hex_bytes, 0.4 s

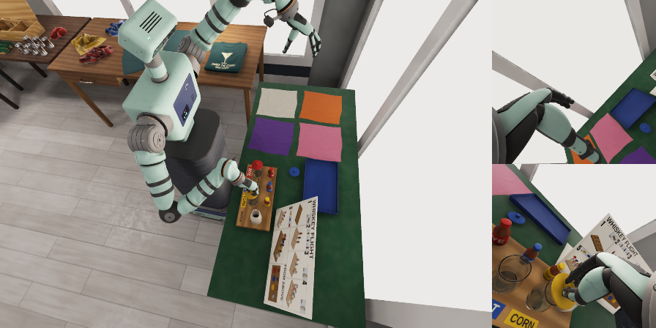R -34 965 389, 0 100 -5, 93 -2 -37, 6, tips 12 28 104, 17 46 105, 3 48 106. L 149 469 677, 0 100 0, -97 0 23, 81, tips 13 10 103, 18 -89 104, 3 -90 105. Base. Camera 1129, -5 87 49, 100 6 0

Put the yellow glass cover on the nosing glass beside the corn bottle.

81C806864800800800FFF80C80F7FE800800800800800800800800800800800800000800800800800800800800800800800800800
